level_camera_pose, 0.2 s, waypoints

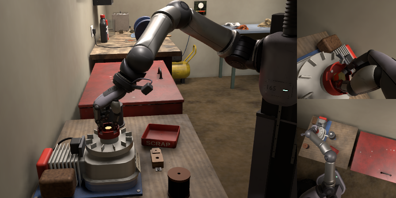R -117 345 708, 0 100 0, -97 0 -25, 5, tips 11 27 105, 14 51 105, 6 38 59, -8 35 51. Base. Camera 502, -1 35 94, 100 3 0
R471586427500600500403500475005t500500500i500500500m500500500r500500500 B500500500

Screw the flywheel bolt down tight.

R471586427500600500403500475000t503500500i499500500r500500499
